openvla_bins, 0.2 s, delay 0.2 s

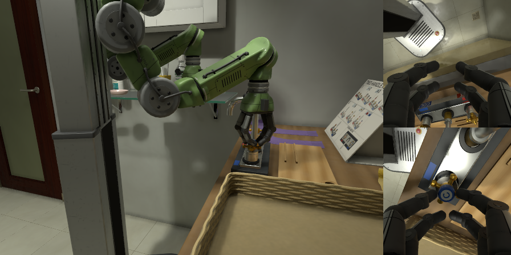R 193 42 727, 1 97 26, 98 -6 20, 27, tips 18 -22 146, 18 21 146, -18 10 143, -18 -10 143. L 7 -101 974, 1 97 26, 64 -21 74, 24, tips 18 20 147, 18 -20 147, -18 -20 147, -18 20 147. Base. Camera 345, -1 -97 -26

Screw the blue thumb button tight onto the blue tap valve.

132 127 133 127 47 107 61 128 128 128 128 128 128 128 130 129 128 126 129 128 128 128 128 128 128 49 128 128 128 128 128 128 128 128 128 128 128 128 128 128 128
